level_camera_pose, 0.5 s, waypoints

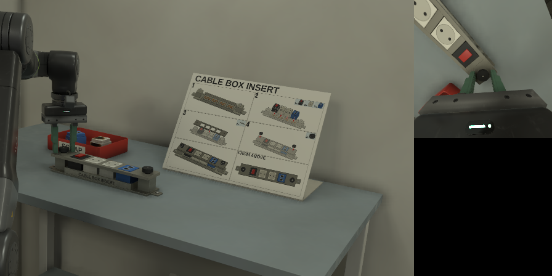R -356 438 1510, 0 100 0, -89 0 -46, 35. Base. Camera 1352, 2 24 97, 100 -8 0
R411610627500600500411500454035 B500500500

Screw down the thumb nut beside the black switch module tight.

R411609627500600500484500401035
